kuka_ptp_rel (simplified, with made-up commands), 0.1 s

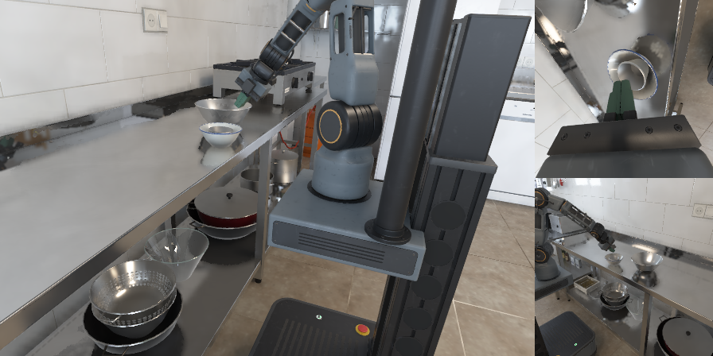R joints 41 5 124 44 30 16, 431 -233 814, 57 -3 -82, -82 2 -57, 0. Torso joints 430. Camera -9 816 1031, 28 -88 -39, -94 -32 6

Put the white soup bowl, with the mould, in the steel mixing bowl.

PTP_REL {A1 -0.30, A2 -1.22, A3 3.84, A4 4.15, A5 -1.95, A6 -4.16}
GRIP(20.1)
